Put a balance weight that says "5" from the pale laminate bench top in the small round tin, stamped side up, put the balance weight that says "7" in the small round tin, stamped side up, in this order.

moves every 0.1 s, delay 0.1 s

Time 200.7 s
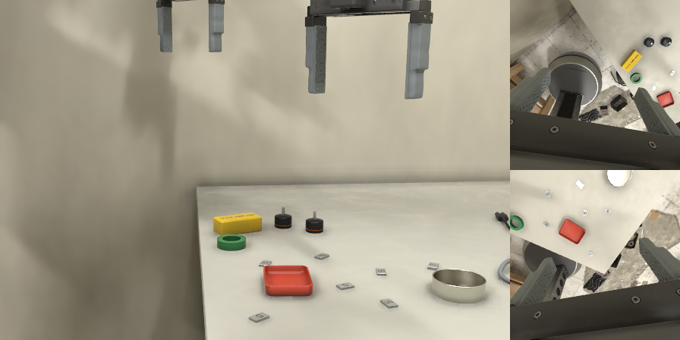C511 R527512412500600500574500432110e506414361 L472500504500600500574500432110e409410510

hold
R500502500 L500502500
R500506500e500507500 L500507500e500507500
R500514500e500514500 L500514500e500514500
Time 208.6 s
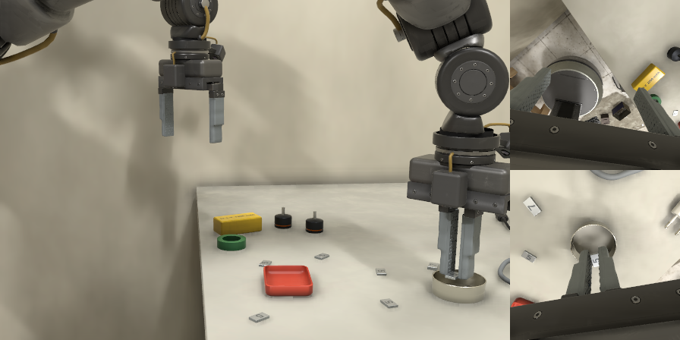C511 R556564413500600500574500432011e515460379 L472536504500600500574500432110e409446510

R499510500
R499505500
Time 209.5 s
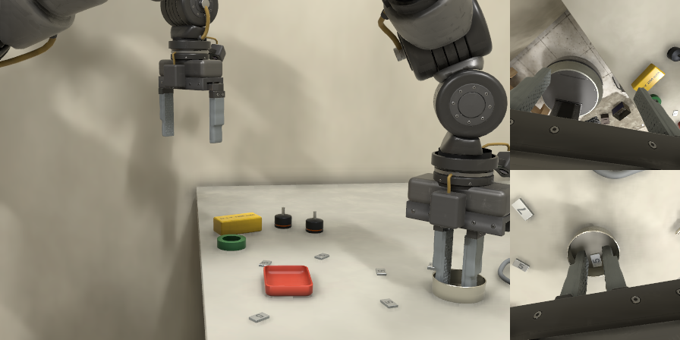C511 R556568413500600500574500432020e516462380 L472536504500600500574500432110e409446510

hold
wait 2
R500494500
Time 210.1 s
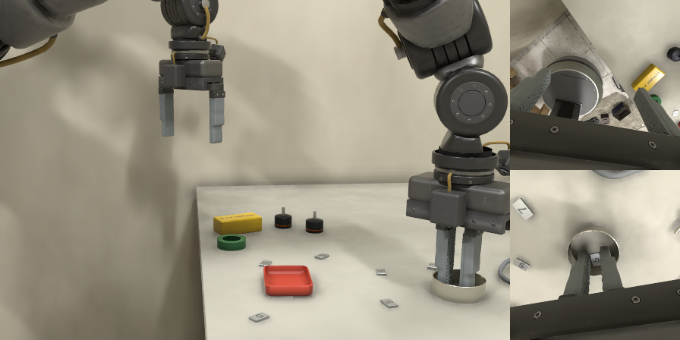C511 R557567413500600500574500432015e516462380 L472536504500600500574500432110e409446510

R499474502
R500475513500498500500
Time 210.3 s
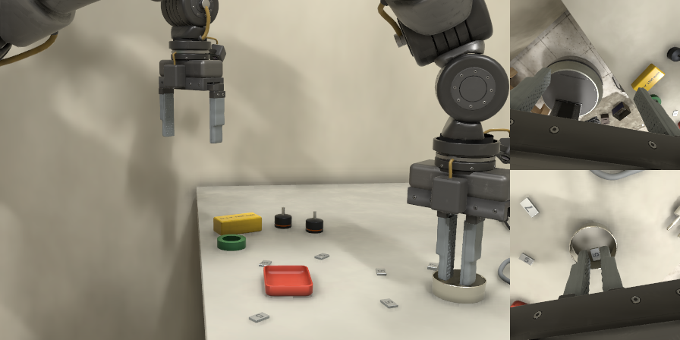C511 R557563413500600500574500432015e515460379 L472536504500600500574500432110e409446510

R500482526500497500511
R501492539500495500500
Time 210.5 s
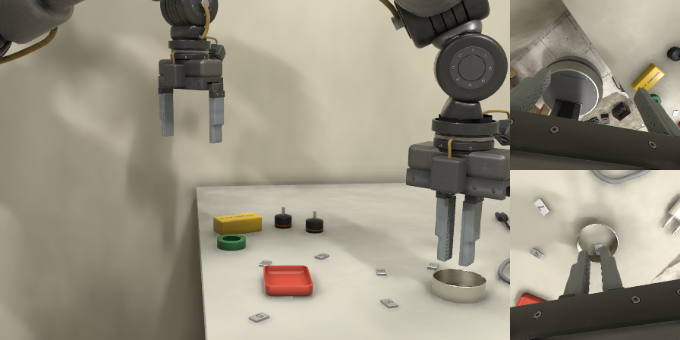C511 R556558416500600500575500433015e514457380 L472536504500600500574500432110e409446510

R501500546500495500500
R501508543500494500500
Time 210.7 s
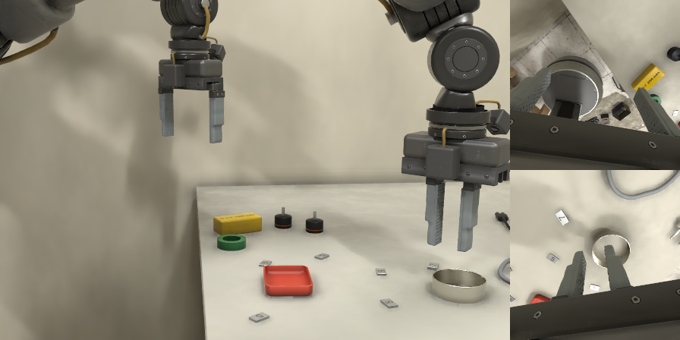C511 R557557424500600500577500436026e514456385 L472536504500600500574500432110e409446510

R500512534500494500500
R500513522500495500500
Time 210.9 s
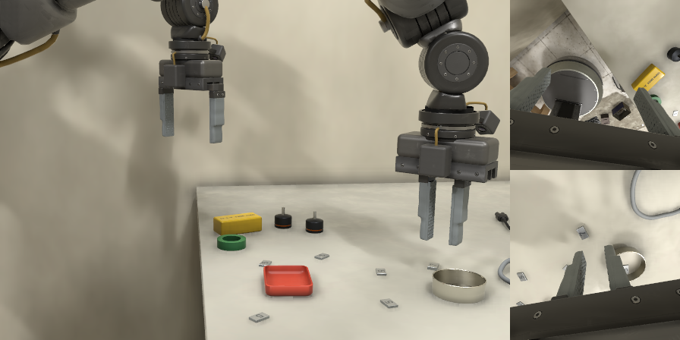C511 R557559432500600500579500439026e515457393 L472536504500600500574500432110e409446510

R500510512500496500500
R500506505
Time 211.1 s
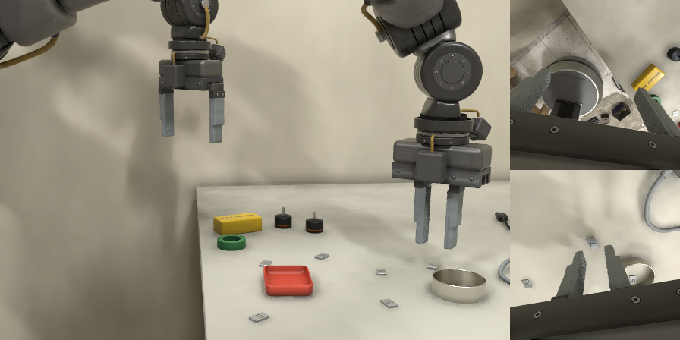C511 R557561436500600499581500441026e516459398 L472536504500600500574500432110e409446510

hold
hold
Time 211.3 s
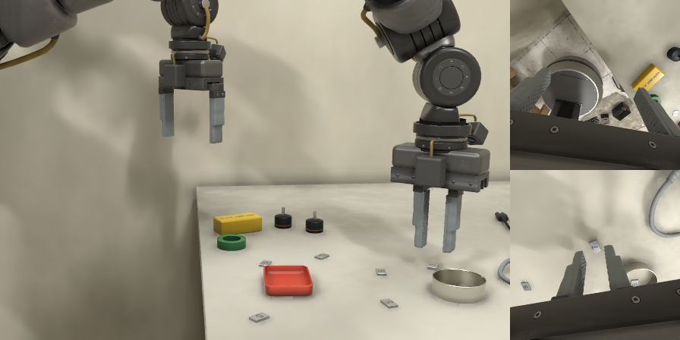C511 R557562437500600499582500443026e516460400 L472536504500600500574500432110e409446510

hold
R499500500
R499501500500498500500
R500507500500490500500
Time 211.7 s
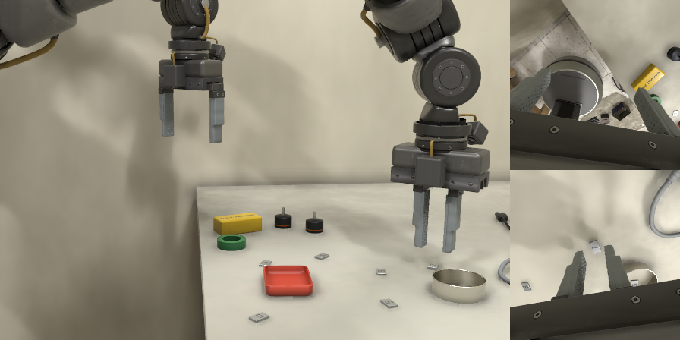C511 R557562437500600500582500443026e516460400 L472536504500600500574500432110e409446510

R500513499500483500500
R500516499500486500500
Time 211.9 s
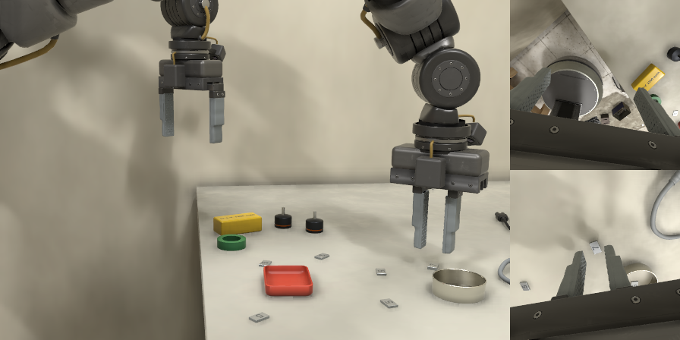C511 R557563437500600500584500446026e516460400 L472536504500600500574500432110e409446510

R500514499500493500500
R500509500
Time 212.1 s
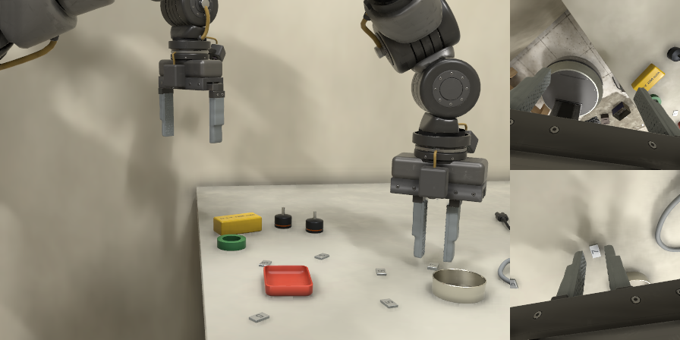C511 R557566437500600500590500456026e516461401 L472536504500600500574500432110e409446510

R500505500501500500474
hold
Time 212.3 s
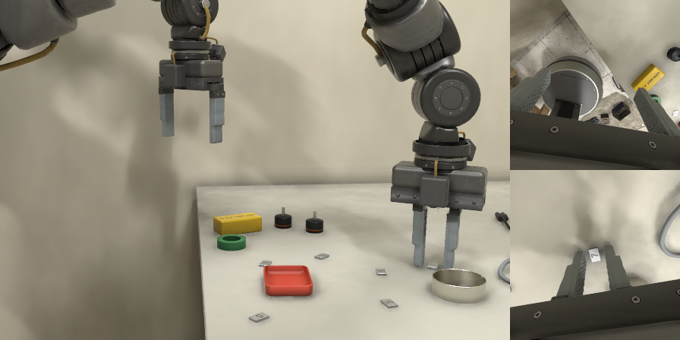C511 R557569437500600500591500458026e517463401 L472536504500600500574500432110e409446510

R500501500500500500500
hold
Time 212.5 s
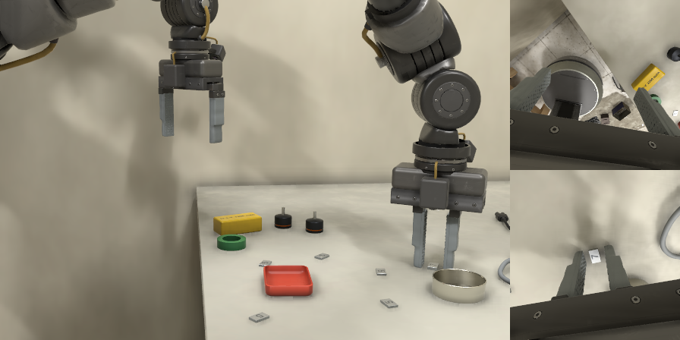C511 R557569437500600500591500458026e517463401 L472536504500600500574500432110e409446510

hold
R499501500
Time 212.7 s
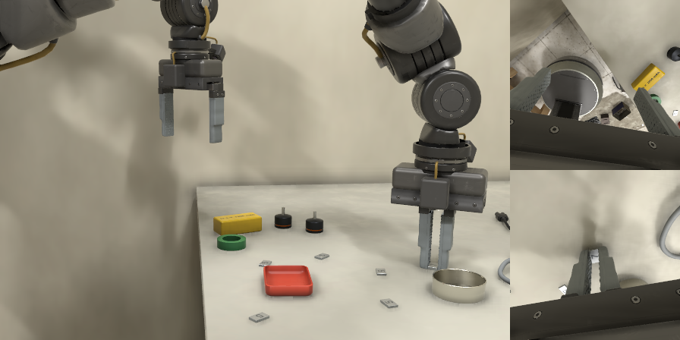C511 R557569437500600500591500458011e517463401 L472536504500600500574500432110e409446510

hold
hold
hold
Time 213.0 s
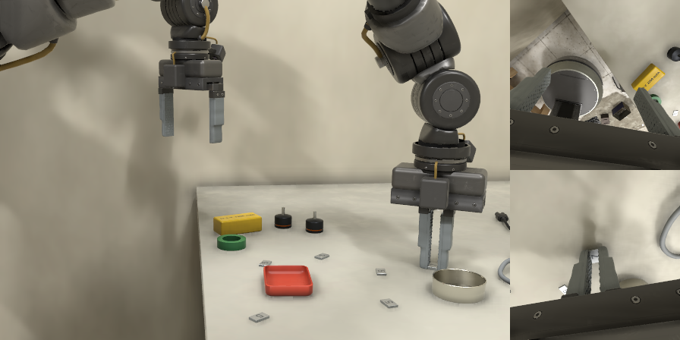C511 R557569437500600500591500458011e517463401 L472536504500600500574500432110e409446510

R500494500
R500487500
R500478497
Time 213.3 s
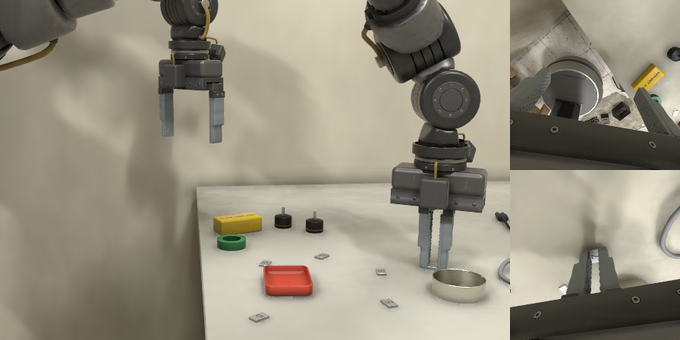C511 R557569437500600500591500458011e517463401 L472536504500600500574500432110e409446510

R499476495
R499482495
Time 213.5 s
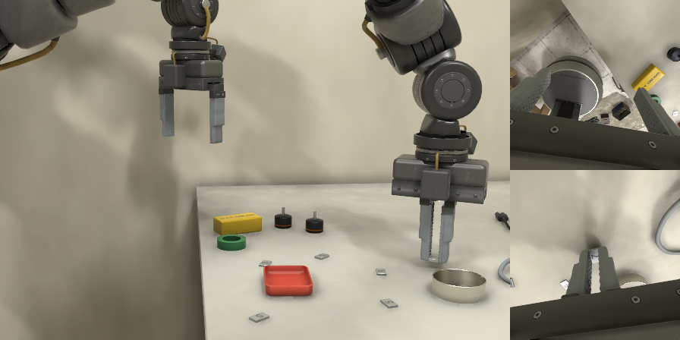C511 R557565436500600500591500458011e516460400 L472536504500600500574500432110e409446510

hold
hold
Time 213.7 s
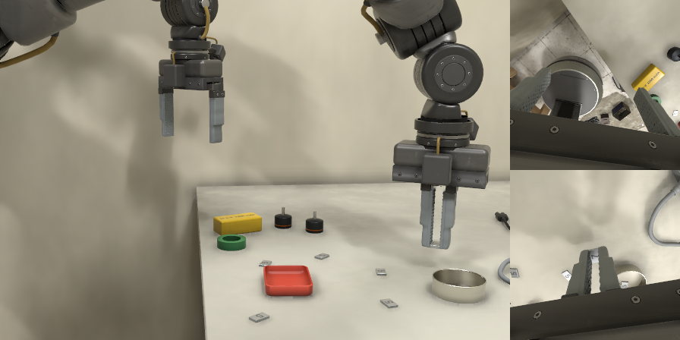C511 R557561435500600500591500458011e515458399 L472536504500600500574500432110e409446510

hold
hold
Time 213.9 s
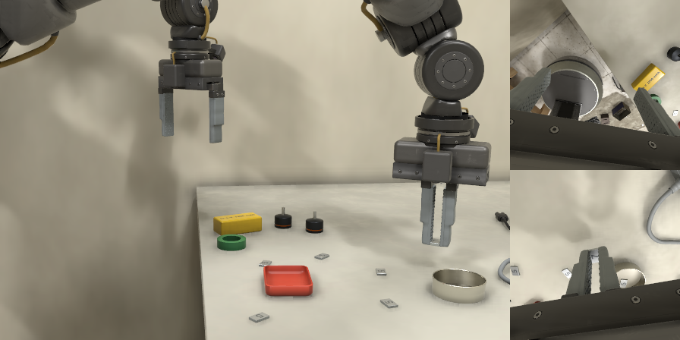C511 R557560435500600500591500458011e515457399 L472536504500600500574500432110e409446510

R500495496500503500500
R501491489500507500500
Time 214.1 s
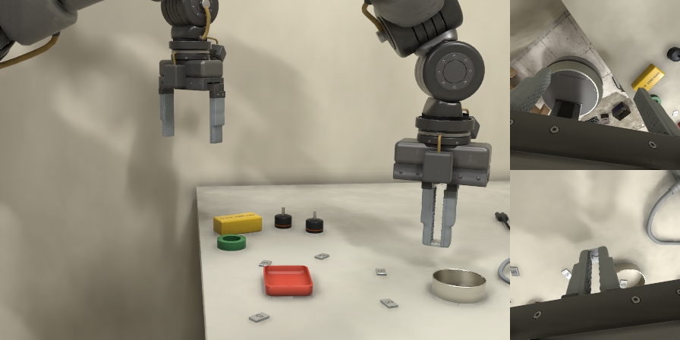C511 R557560435500600500591500458011e515457399 L472536504500600500574500432110e409446510

R503490475500511500500
R504493464500512500500
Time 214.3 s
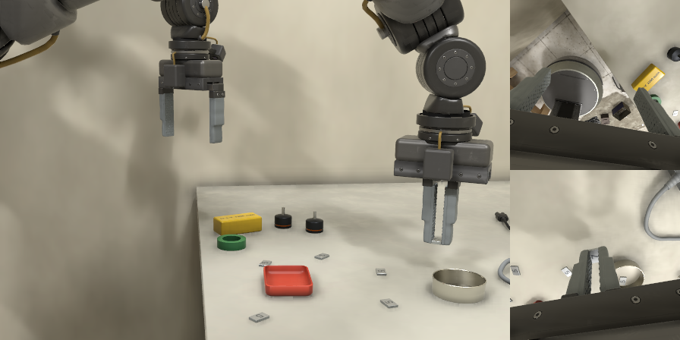C511 R557559434500600500589500454011e515457397 L472536504500600500574500432110e409446510

R504499460500514500500
R503506464500514500500
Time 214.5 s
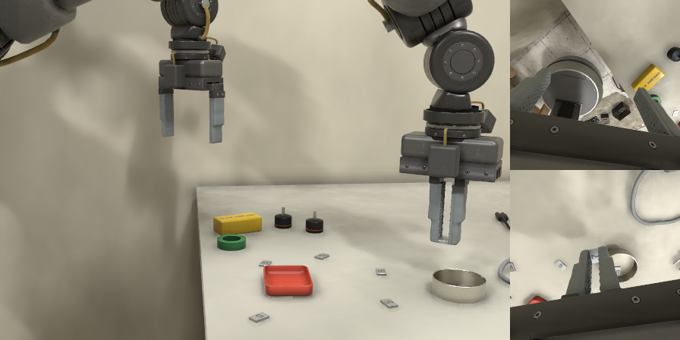C511 R558557427500600500585500447011e515456391 L472536504500600500574500432110e409446510

R502510475500512500500
R501510487500509500500
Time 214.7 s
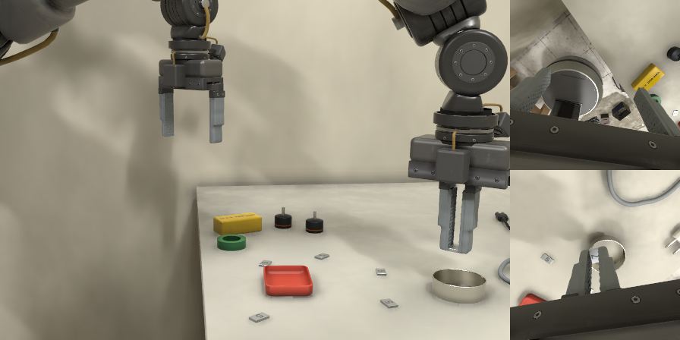C511 R559558420500600500579501439011e515457385 L472536504500600500574500432110e409446510

R500506495499505500500
hold
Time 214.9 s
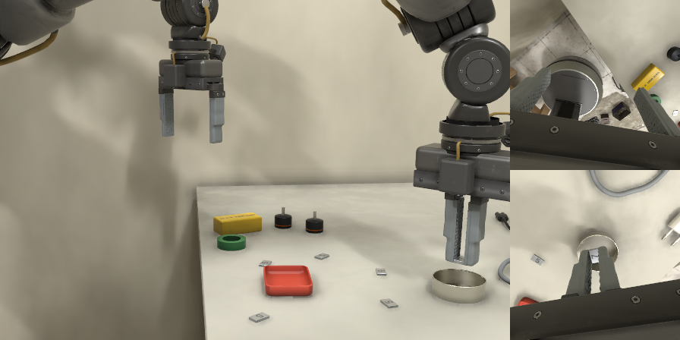C511 R559560417500600500575501434011e515458383 L472536504500600500574500432110e409446510

hold
R500499500
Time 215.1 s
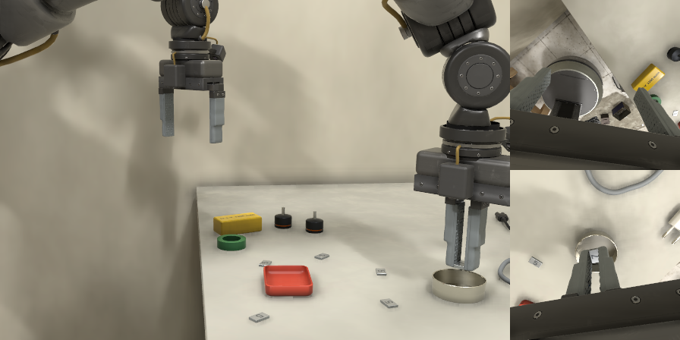C511 R559561416500600500574500433011e515459383 L472536504500600500574500432110e409446510

hold
R500504500
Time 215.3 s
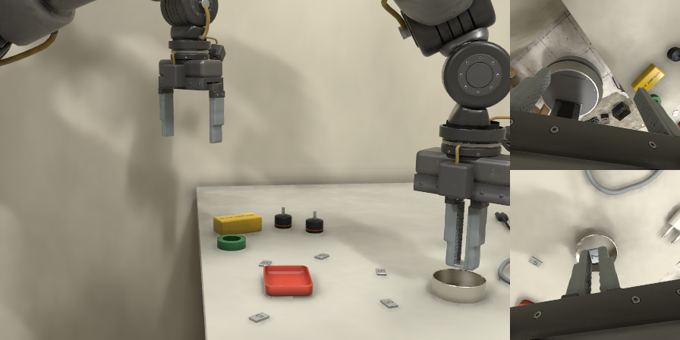C511 R559561416500600500574500433011e515459383 L472536504500600500574500432110e409446510

R500512500
R500517500
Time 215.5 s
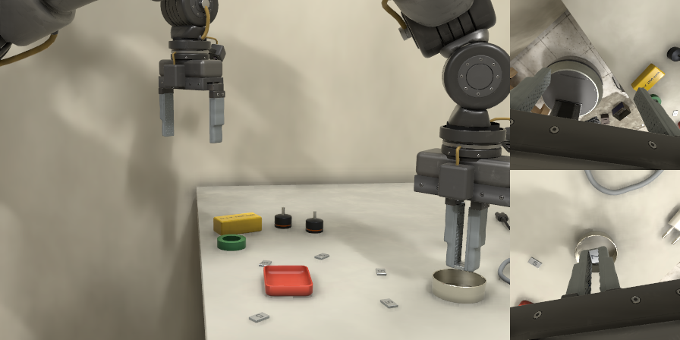C511 R559562416500600500574500433011e515459383 L472536504500600500574500432110e409446510

R500517501
R500512501
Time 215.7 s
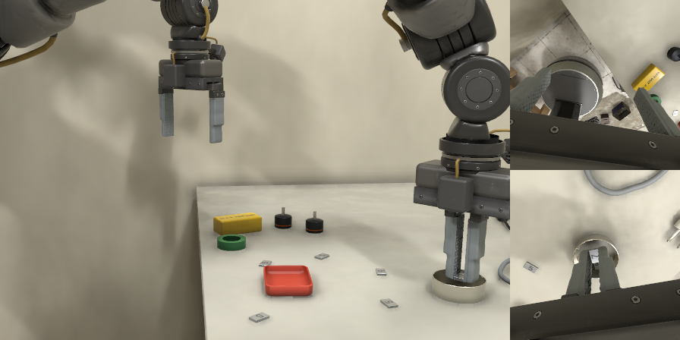C511 R559566416500600499574500433011e516461383 L472536504500600500574500432110e409446510

R499508500
hold
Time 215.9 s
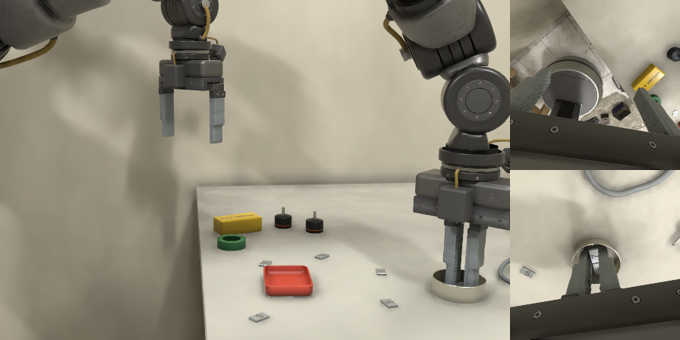C511 R559568416499600499574500433011e517463384 L472536504500600500574500432110e409446510

hold
hold
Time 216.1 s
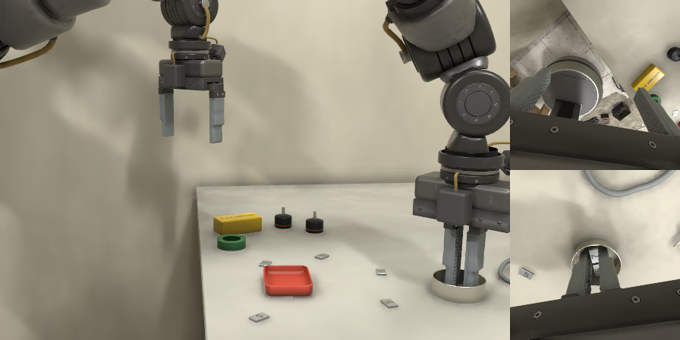C511 R559568416500600500574500433011e517463384 L472536504500600500574500432110e409446510

R500500500500501500510
R500500500500501500504
R500497500
